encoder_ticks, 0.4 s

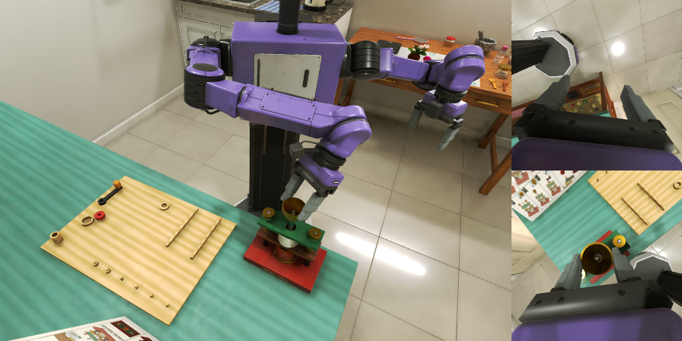R joints 101 -1 83 71 -51 -134 -4, 549 3 1034, 26 -43 -87, -85 -52 0, 55. L joints 134 113 71 137 -15 -158 37, 291 409 1051, 0 0 -100, 87 50 0, 94. Torso joints 759. Base. Camera 978 -98 1553, -72 1 -69, 0 100 2
3193,2041,2996,2851,1462,520,2001,55,3570,3334,2858,3606,1873,246,2471,94,759,0,0,2048

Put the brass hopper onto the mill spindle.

3148,2044,2995,2860,1408,543,2001,45,3567,3333,2861,3606,1876,245,2473,94,758,0,0,2048
